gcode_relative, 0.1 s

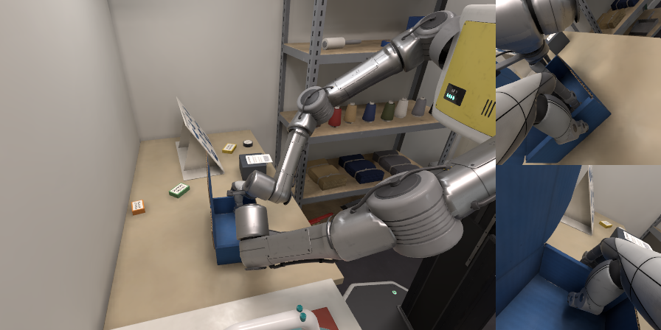R 694 -215 32, 24 -9 -97, 16 -98 13, 25, tips 15 30 134, 25 71 135, 7 71 135, -12 71 131. L 644 12 52, 7 0 -100, 6 100 0, 3, tips 17 -39 134, 25 -59 136, 5 -57 134, -11 -55 131. Base. Camera 691 599 700, -5 -86 -51, -100 6 0

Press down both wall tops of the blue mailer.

T2 G91 G1 X0.0 Y0.0 Z0.0 A0.0 B0.0 C0.0 S0.0
